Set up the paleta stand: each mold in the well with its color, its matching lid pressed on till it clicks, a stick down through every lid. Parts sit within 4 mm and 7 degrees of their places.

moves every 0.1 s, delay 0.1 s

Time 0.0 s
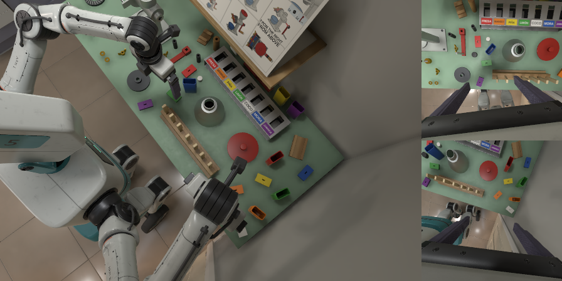C576 R502684254500600500573500432128e460642197 L460709351500600500574500433128e389655369

hold
R493500507e503501500
R482501517500498500500e509503502
R471502526500494500500e515505503
R463502530500489500500e516503507
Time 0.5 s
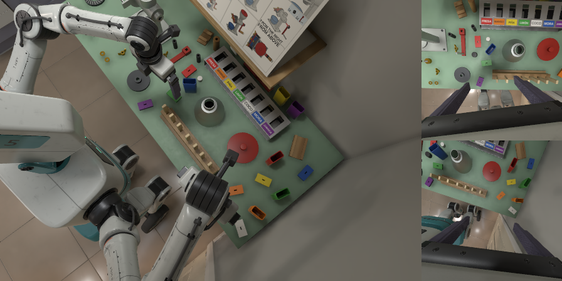C576 R494684261500600500576499435128e463643198 L460709351500600500574500433128e389655369

R458502531501485500500e515501509
R455502531502482500500e512499511
R454501531503480500500e511498513
R454501532504479500500e512496517
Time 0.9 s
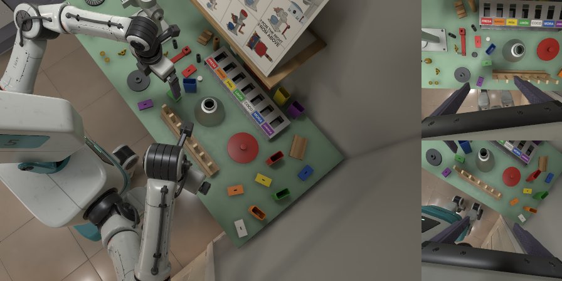C576 R478685272502600501588499453128e467643201 L460709351500600500574500433128e389655369

R456502532503478500500e515495524
R459502531501478501500e517494532
R467502527499481502500e516494535
R477501520497485502500e512495532
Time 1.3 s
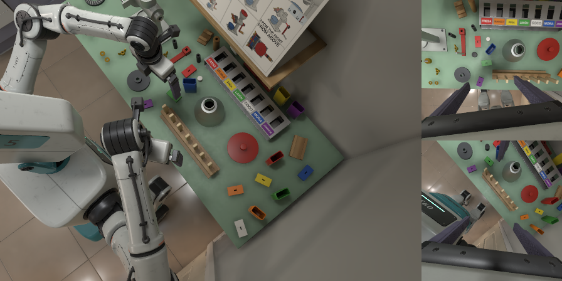C576 R460686286502600503599499484128e473640212 L460709351500600500574500433128e389655369

R487500511497490501500e507497522
R495500504499496501500
hold
hold
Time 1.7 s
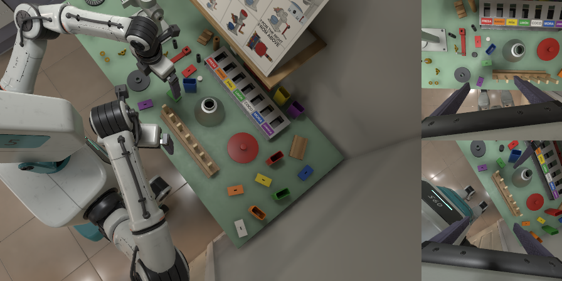C576 R455686290500600500600500495128e477639221 L460709351500600500574500433128e389655369

hold
B500500497
B500500490
B500500479
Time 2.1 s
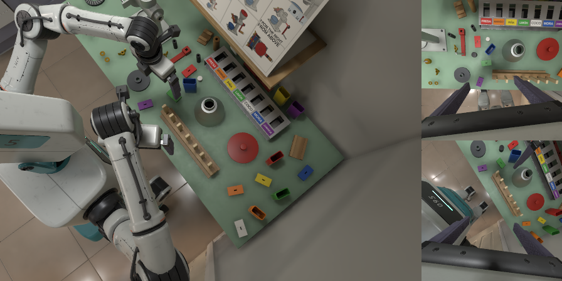C576 R455686290500600500600500495128e476639221 L461709350500600500573500432128e389655369

B500500468
L501500499 B500500459
B500500450
B500500442
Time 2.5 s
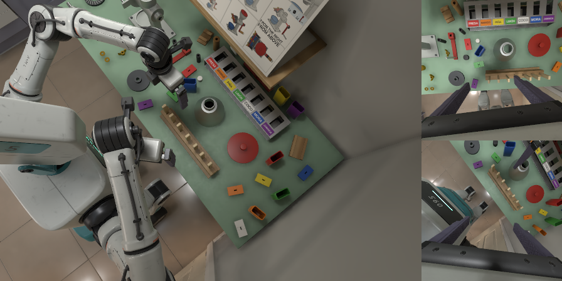C576 R457686282500600500599500484128e471639212 L468709341500600500566500425128e398655368

B500500435
R500500499 L500500499 B500500430
B500500426
B500500423
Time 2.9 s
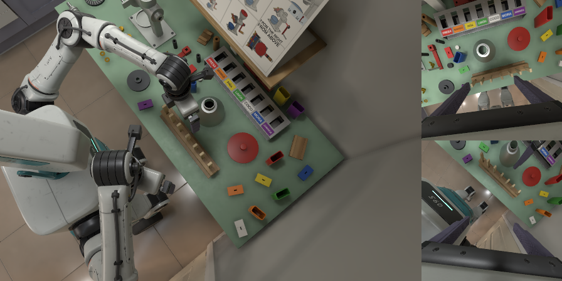C576 R457686264500600500592500462128e453639192 L482709319500600500547500412128e421655361

B500500421
B500500421
B500500423
B500500426
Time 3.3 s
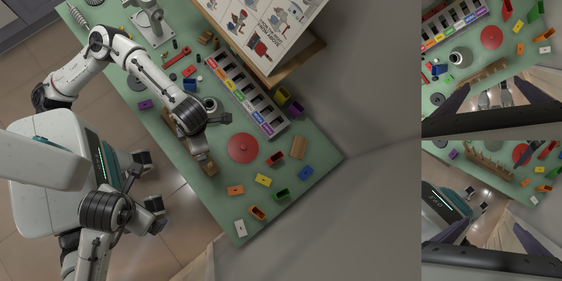C576 R453686248500600500582500443128e437639180 L489709297500600500527500404128e436655352

B500500430
B500500435
B500500442
B500500450
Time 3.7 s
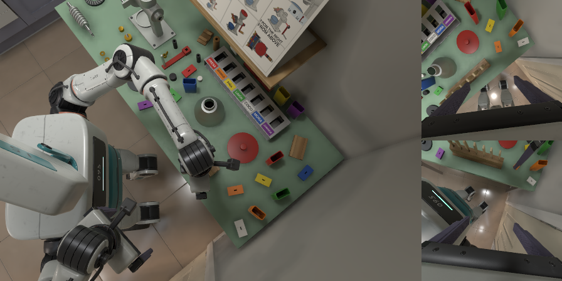C576 R446686233500600500567500426128e411639169 L492709272500600500504500400128e455655335

B500500458
L500500501 B500500468
B500500478
R501500501 B500500489
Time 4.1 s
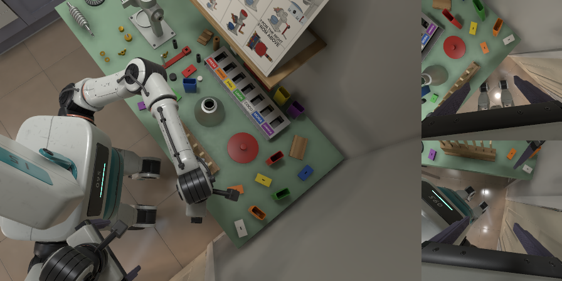C576 R441686227500600500559500420128e402639167 L491709261500600500495500400128e460655329

L501500501
hold
hold
hold
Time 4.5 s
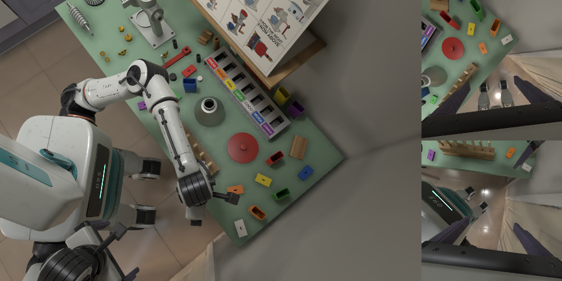C576 R441686226500600500559500419128e400639166 L491709260500600500493500400128e461655328

L504503514500499497460
L508506529500498495460
L511508541499496492460
L512509547500495491460e491498549
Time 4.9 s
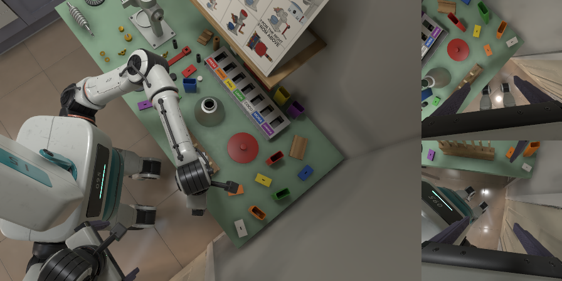C576 R441686226500600500559500419128e400639166 L494710269505600500496500400116e461655334

L513510551500494491467e487498548
L513510551501493491500
L513509551501493490500
L513509551501494490500
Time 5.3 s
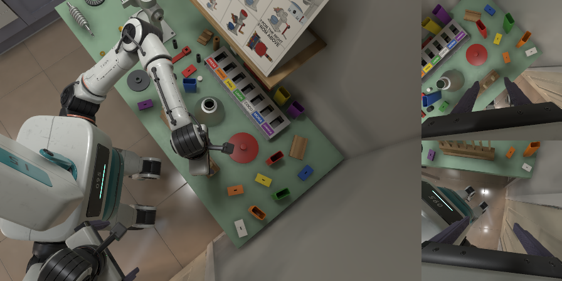C576 R441686226500600500559500419128e400639166 L500715291520598501505500400072e456655356

L513508551501494490500
L513508551502494490500e480509538
L513508551502495490500e478511535
L513508551503495490500e478515534
